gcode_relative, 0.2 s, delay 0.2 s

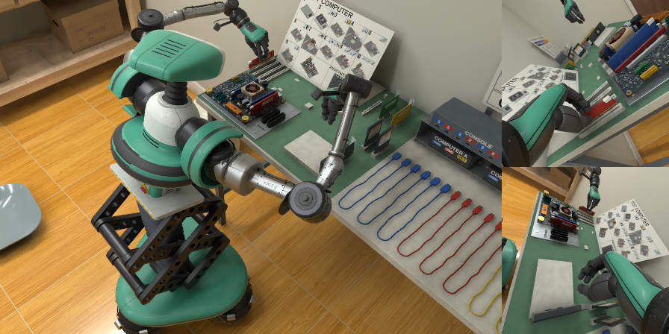R 456 -302 1021, -2 -1 -100, 49 87 -2, 5, tips 15 37 125, 24 57 126, 6 57 126, -10 40 66, -22 39 59. L 633 215 902, 18 -28 -94, 1 96 -28, 1, tips 15 -40 125, 23 -55 125, 6 -56 125, -10 -41 58, -21 -40 53. Base. Camera -412 -952 1964, 43 51 -74, 76 -65 -1

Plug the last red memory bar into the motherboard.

T1 G91 G1 X0.0 Y0.0 Z0.0 A0.0 B0.0 C0.0 S5.7
T2 G91 G1 X-42.8 Y-21.2 Z9.5 A0.2 B-2.2 C0.1 S0.0
T2 M100 (ring) 0.1 -0.7 -1.0
